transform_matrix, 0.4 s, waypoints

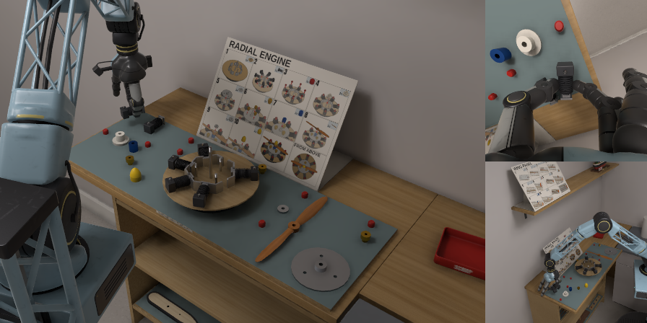R 785 196 971, 0 0 -100, 76 65 0, 21, tips 0 -24 175, 30 105 171, 0 21 178, -30 107 171. Base. Camera -526 -553 1844, 77 24 -59, 31 -95 1
matrix: -0.648 0.761 0.002 0.785 0.761 0.648 -0.003 0.196 -0.004 -0.001 -1.000 0.971; gripper: 0.021; thumb: 0.000 -0.024 0.175; index: 0.030 0.105 0.171; middle: 0.000 0.021 0.178; ring: -0.030 0.107 0.171
base: 0.000 0.000 0.000

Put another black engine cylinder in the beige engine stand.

matrix: -0.648 0.761 0.000 0.786 0.761 0.648 -0.004 0.196 -0.003 -0.002 -1.000 0.978; gripper: 0.006; thumb: 0.000 -0.011 0.171; index: 0.030 0.098 0.175; middle: 0.000 0.001 0.170; ring: -0.030 0.097 0.175
